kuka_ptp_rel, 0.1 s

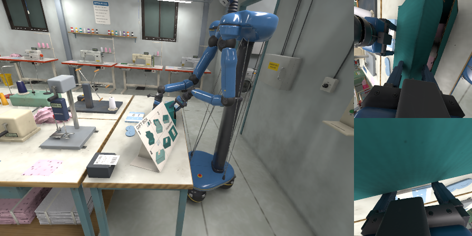R joints -26 21 61 1 -63 -161, 576 25 867, 30 16 -94, -12 98 13, 94. L joints -41 -20 113 -26 -60 -41, 397 53 933, 65 -6 -76, -76 -6 -64, 50. Torso joints 816. Base. Camera 360 1358 1487, 0 -90 -44, -100 -3 7

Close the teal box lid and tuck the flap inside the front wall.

L: PTP_REL {A1 -0.59, A2 -0.22, A3 -0.82, A4 -0.60, A5 0.67, A6 1.15}
L: GRIP(49.8)
